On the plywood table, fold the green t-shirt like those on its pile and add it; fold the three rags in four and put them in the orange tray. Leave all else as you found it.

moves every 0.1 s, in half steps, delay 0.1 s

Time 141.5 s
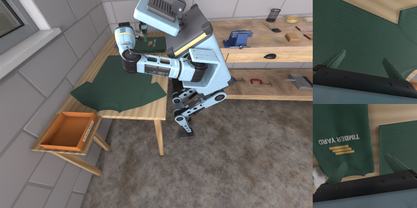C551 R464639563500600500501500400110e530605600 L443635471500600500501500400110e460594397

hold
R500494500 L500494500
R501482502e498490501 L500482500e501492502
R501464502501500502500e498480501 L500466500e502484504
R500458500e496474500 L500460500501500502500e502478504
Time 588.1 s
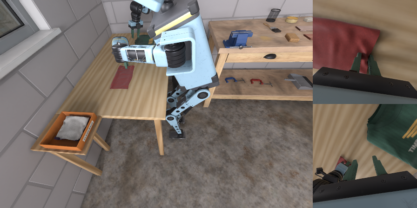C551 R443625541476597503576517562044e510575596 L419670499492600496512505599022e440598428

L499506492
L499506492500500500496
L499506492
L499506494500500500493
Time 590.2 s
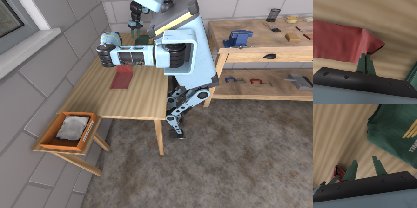C551 R443625541476597503576517562044e510575596 L417649482496599511512489599003e431586401

L496480456510500498500
L497486464508500499500
L497490473506500499500
L497494479504500498500
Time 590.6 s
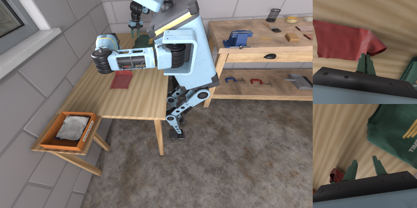C551 R443625541476597503576517562044e510575596 L416645473497598519512481598003e430585387

L499498487502500499500
hold
hold
hold
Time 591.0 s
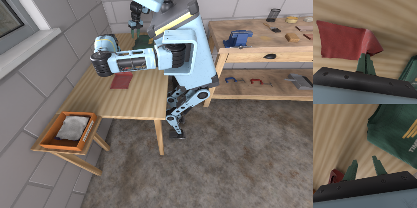C551 R443625541476597503576517562044e510575596 L416644470497598521512480597003e430585383

hold
hold
hold
hold
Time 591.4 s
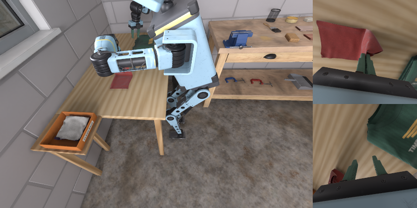C551 R443625541476597503576517562044e510575596 L416644470497598521512480597003e430585383

hold
hold
L499502487506500499500
L499504472513500499500
L496510456519500498500
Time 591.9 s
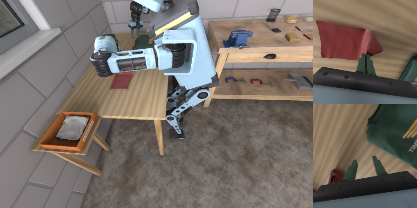C551 R443625541476597503576517562044e510575596 L416644469497597522512478597003e431585381

L494514448523500497500
L496518445526500495500
L496522447527500497500e534532413
L495528450525500498500e537530420
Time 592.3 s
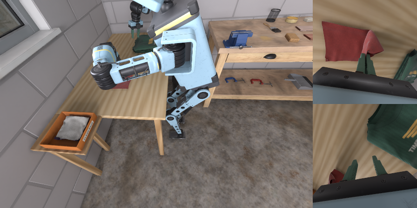C551 R443625541476597503576517562044e510575596 L415647459499593538511463592003e435591364

L497532453525500498500
L498532461523500497500
L497530469518500496500
L497524477514500498500
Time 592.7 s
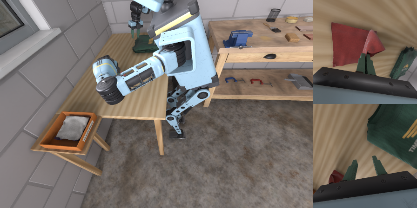C551 R443625541476597503576517562044e510575596 L414653449501584554510446584003e443598349

L498518486511500500500
L499510492
hold
hold
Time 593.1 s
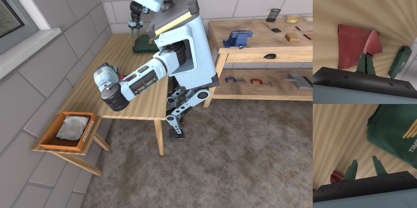C551 R443625541476597503576517562044e510575596 L414657445502580561510440579003e447602344

hold
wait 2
L501506493505500498500
L500512485510500498500
L498520475517500499500
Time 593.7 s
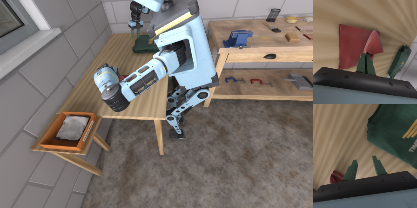C551 R443625541476597503576517562044e510575596 L414658444503578562509438578003e447603343

L497522473522500499500
L497524473521498497500
L497522477517498499500
L500518485513500499500
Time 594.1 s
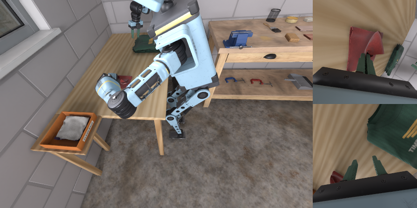C551 R443625541476597503576517562044e510575596 L413663439503569572508428568003e453608338

L498512490510500498500
L499506494506500499500
hold
hold
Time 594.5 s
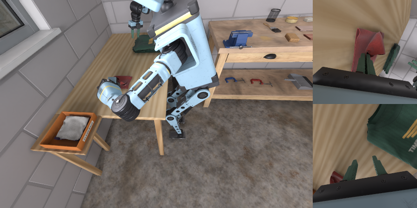C551 R443625541476597503576517562044e510575596 L413665437503564577508423564003e457612336

hold
hold
L501500502500500500511
hold
L500500500
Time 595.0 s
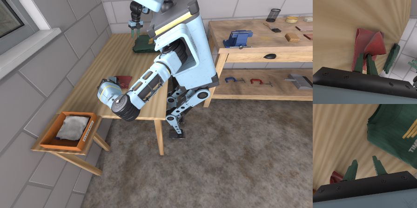C551 R443625541476597503576517562044e510575596 L413665437503564577508423564014e457612335

hold
hold
L499500498
L498500496
L495500493500500500503
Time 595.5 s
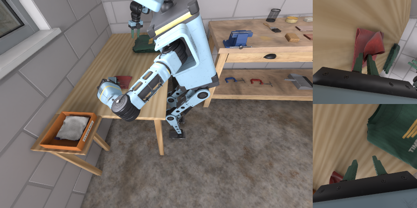C551 R443625541476597503576517562044e510575596 L413665437503564577508423564014e457612335

L495500493
L498502495
L499502498499500498497
L500500500
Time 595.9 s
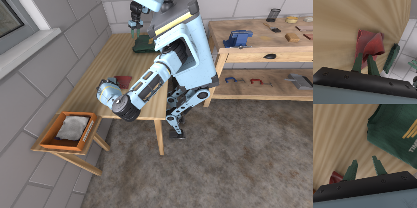C551 R443625541476597503576517562044e510575596 L412665435503564577507423564017e457612335

hold
hold
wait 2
L497500488500500500503
L495502474500500500505
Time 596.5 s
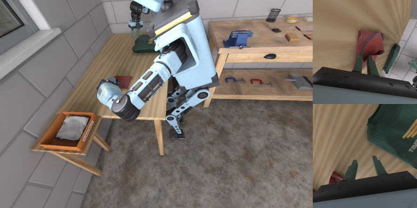C551 R443625541476597503576517562044e510575596 L412665435504564577507423564014e457612335

L495500459498500501500
L494492452495500502500
L495478459490500502500
L495468469486500502500
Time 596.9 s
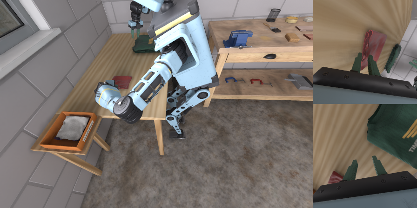C551 R443625541476597503576517562044e510575596 L411664426503566575508425566019e460610332

L497464484483500501500
L500466496483502501500
L500472500487502501500
L501480502492500501500
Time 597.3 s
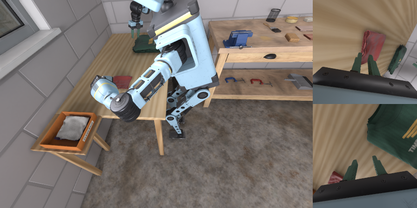C551 R443625541476597503576517562044e510575596 L410656424502575566509434574019e459604330

L500490500
hold
L502500499
hold
L501498502497500499504
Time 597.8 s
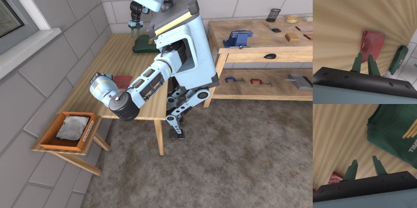C551 R443625541476597503576517562044e510575596 L411655423502576565509436576019e459602330

L500494511494500501500e486486508
L502486523486500502504
L503480536477500503500
L504478544473500503505
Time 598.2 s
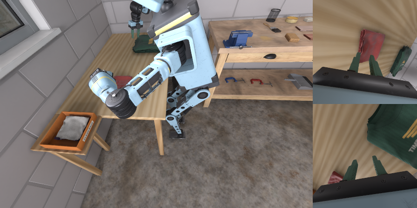C551 R443625541476597503576517562044e510575596 L411653427501581559509442581027e456599332

L506484548470500502500
L504488549470500502504
L504494549470500502500
L504498553469500505503
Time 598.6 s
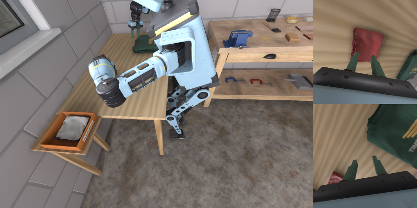C551 R443625541476597503576517562044e510575596 L412649437500592540510461591036e445595343

L505504557469500503500
L505508561470500502504
L505516561470502502500
L506520559470502502503
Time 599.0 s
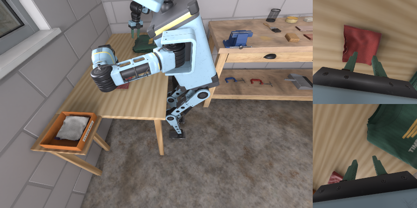C551 R443625541476597503576517562044e510575596 L413651449498598518511483598043e435591363

L505526550470500502500e479488606
L503530542470500502500
L503538531477500503500
L503544521486500502500
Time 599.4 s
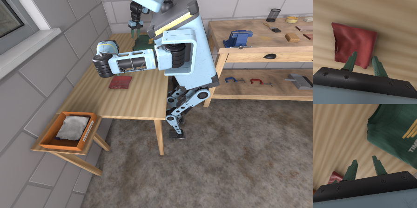C551 R443625541476597503576517562044e510575596 L414656460496600496512505599046e430589385

L502540510494500501500
L501532506496500502500
L501530502498500501500
L501530502
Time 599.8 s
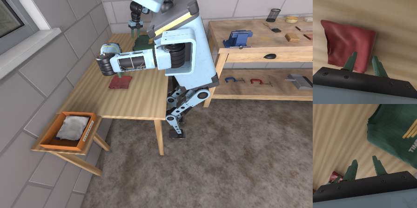C551 R443625541476597503576517562044e510575596 L414665462495599490511511599046e430593394

L500526500
L500520500
L500514500
L500508500
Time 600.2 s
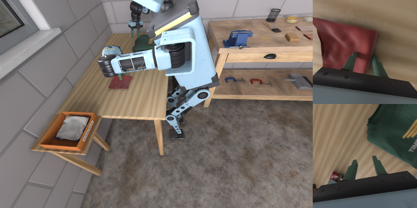C551 R443625541476597503576517562044e510575596 L414670462495599490511510599046e431596394

L500506500
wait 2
L501506497500500500494
L499506494498500501488
L500506491
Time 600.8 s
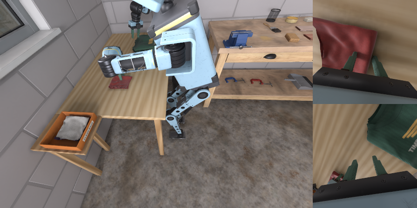C551 R443625541476597503576517562044e510575596 L414670462495599491511510599045e431596394

L499504487497500499490
L499504487497500499490
L498504490498500501495
L498504490
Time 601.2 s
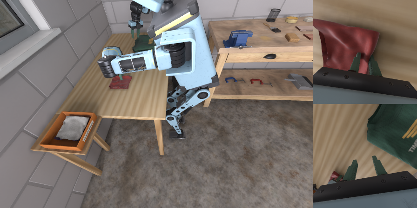C551 R443625541476597503576517562044e510575596 L414670461496599491512510599025e431596393

L498504490500500500493
L498504490
L499504492500500500493
L500504489500500500493
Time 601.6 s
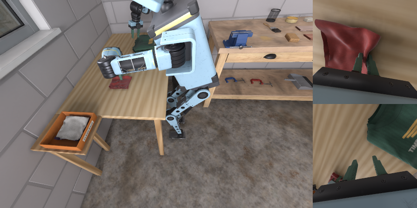C551 R443625541476597503576517562044e510575596 L414670459495599490511510599015e431596392

L500506489
hold
hold
hold
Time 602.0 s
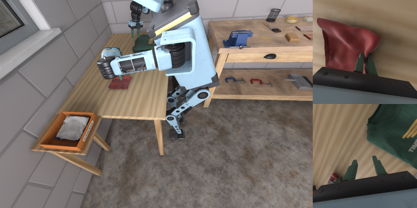C551 R443625541476597503576517562044e510575596 L414670458495599491511510599009e431596390

L498490496
L499474494502500499500
L498454490506500499500
L497442488508500499495
L497436484508502499500
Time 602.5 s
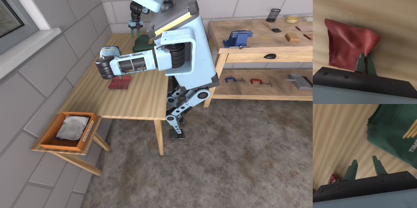C551 R443625541476597503576517562044e510575596 L414665457495600492511508599006e430593387

L497440479506502499500
L495440474505502502500
L495444469504504500500
L494446466504504500500e507466457
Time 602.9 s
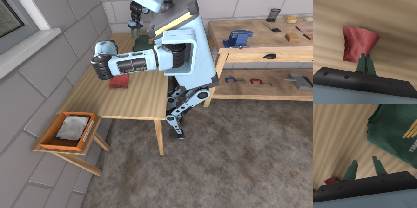C551 R443625541476597503576517562044e510575596 L413651452495600498513503599004e431587379

L492450462504504500500
L491450460503506501500
L490452458499510503500
L489460461499512503500
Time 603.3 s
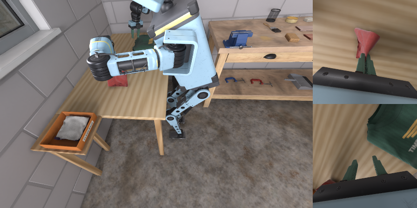C551 R443625541476597503576517562044e510575596 L411640444495600501516500599004e433580369

L492468466498512501500
L493476475498508501500
L494482481500504500500
L498492490500502500500
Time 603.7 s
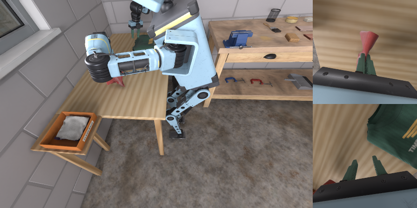C551 R443625541476597503576517562044e510575596 L410633437493600501524501597004e435577363

hold
hold
hold
hold
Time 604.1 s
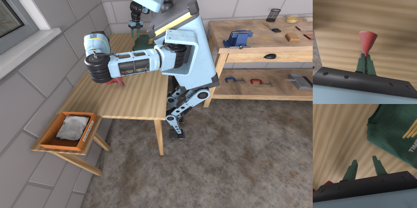C551 R443625541476597503576517562044e510575596 L409632436493600501525501597004e435576362

hold
hold
hold
hold
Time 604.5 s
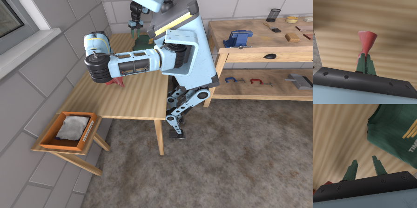C551 R443625541476597503576517562044e510575596 L409632436493600501525501597004e435576362

hold
hold
hold
hold
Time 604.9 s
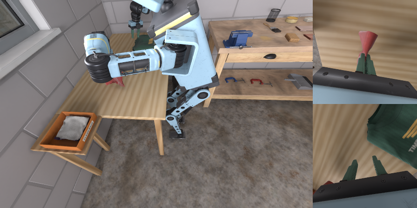C551 R443625541476597503576517562044e510575596 L409632436493600501525501597004e435576362

hold
hold
hold
hold
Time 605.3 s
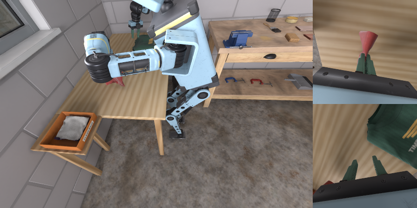C551 R443625541476597503576517562044e510575596 L409632436493600501525501597004e435576362

hold
hold
L494490485501508502500
L486478469499514503500
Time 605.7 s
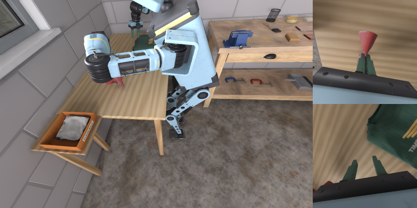C551 R443625541476597503576517562044e510575596 L409632436493600501525501597004e435576362

L478468455498518505500
L473462444498524505500
L471460439496526506500
L470462437496526506500
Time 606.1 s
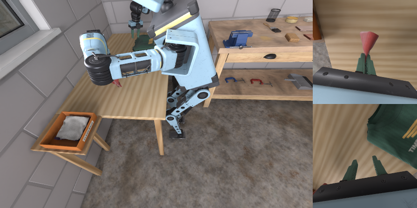C551 R443625541476597503576517562044e510575596 L405625427490600501538503593004e439574355

L467466436496526506500
L465470437496526506500e526488460
L463476436497528508500e527488462
L462480434497530508500e524500465
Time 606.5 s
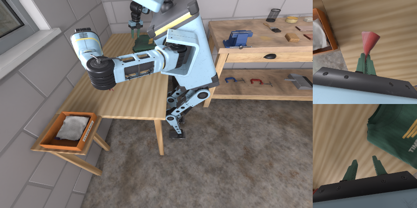C551 R443625541476597503576517562044e510575596 L398618413486599501555507583004e444572346

L461488432494530507500e523502468
L461494432494530507500
L459492433492530508500
L459494433491530508500
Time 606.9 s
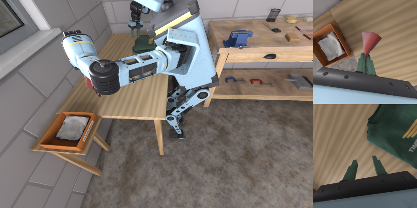C551 R443625541476597503576517562044e510575596 L390615399481598502571513569004e449572339

L458494433491532508500
L458496433492532508500
L458496433493530510500
L455496432493530510500
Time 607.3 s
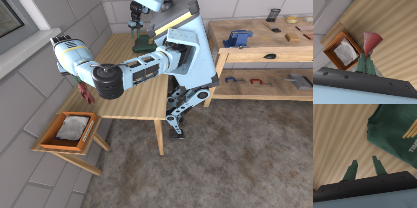C551 R443625541476597503576517562044e510575596 L381614384476597501584520550004e452573335

L454498435492532508500
L454498435491532508500
L453498438491530508500
L451498439492530508500
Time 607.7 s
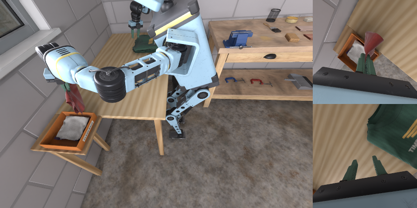C551 R443625541476597503576517562044e510575596 L371613370470595502592528528004e454575333

L448500442492528508500
L448502442491526508500
L445506444491524508500
L444510448493520510500
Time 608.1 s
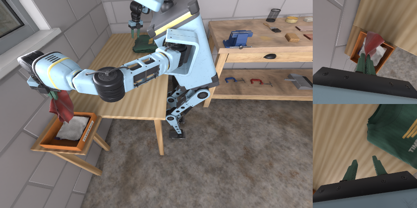C551 R443625541476597503576517562044e510575596 L360613357465594504594534507004e452576335

L449512455492518508500
L457510462494514507500
L466508473496510506500
L477506482495508504500
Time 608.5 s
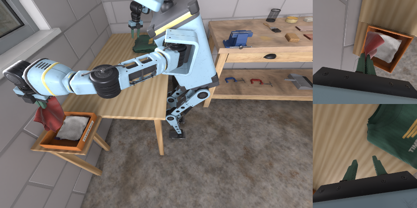C551 R443625541476597503576517562044e510575596 L349615347461592505592539493004e447577341

L487504490
hold
hold
hold
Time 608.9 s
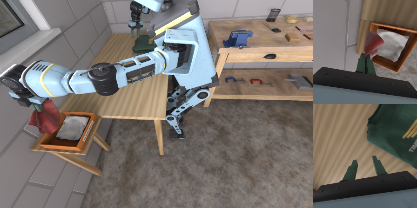C551 R443625541476597503576517562044e510575596 L346616344459591504591541490004e444577344

hold
hold
hold
hold
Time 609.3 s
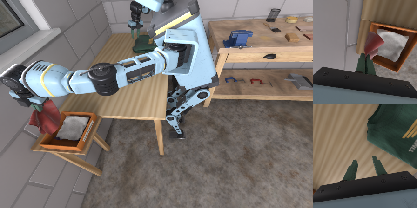C551 R443625541476597503576517562044e510575596 L346616344459591504591541490004e444577344

hold
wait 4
L501510502501502497500
L502522504500502496500
L504536505499500494500
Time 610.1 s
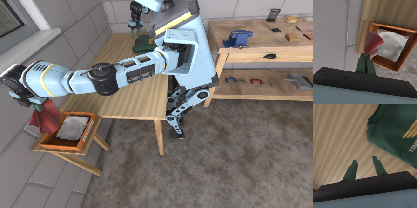C551 R443625541476597503576517562044e510575596 L346617344460592505591540489004e444578345

L508544503499500492500
L512548501499500492500
L515548500499500492500
L519544498499500492500
